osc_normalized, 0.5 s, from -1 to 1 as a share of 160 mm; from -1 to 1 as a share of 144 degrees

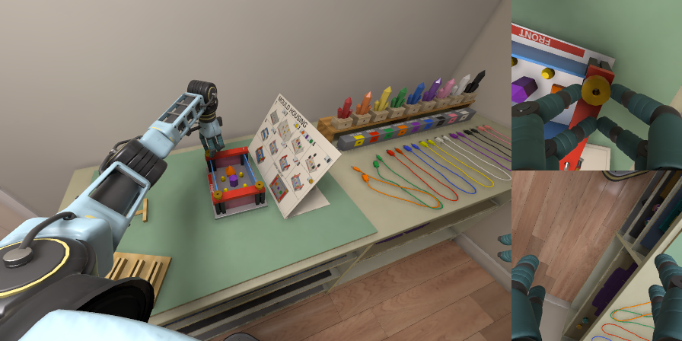R 432 -339 274, 0 0 -100, 24 97 0, 112, tips 19 -66 131, 19 66 131, -19 66 131, -19 -66 131. L 584 446 118, 0 1 -100, 47 88 1, 23, tips 19 19 131, 19 -20 131, -19 -6 127, -19 7 127. Base. Head 27 45. Camera 128 37 603, 63 32 -71, 45 -89 0

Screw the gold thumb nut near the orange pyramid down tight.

[0.000, 0.000, 0.000, 0.000, 0.000, 0.000, -1.00, 0.000, 0.000, 0.000, 0.000, 0.000, 0.000, 0.000, 0.000, 0.000, 0.000, 0.000, 0.000, -0.119, -0.046, -0.001, -0.002, 0.002, -0.437, 0.85, 0.000, 0.019, 0.010, 0.000, -0.043, 0.018, 0.000, -0.037, 0.013, 0.000, 0.028, 0.012, 0.000, 0.000, 0.000, 0.000, 0.000]
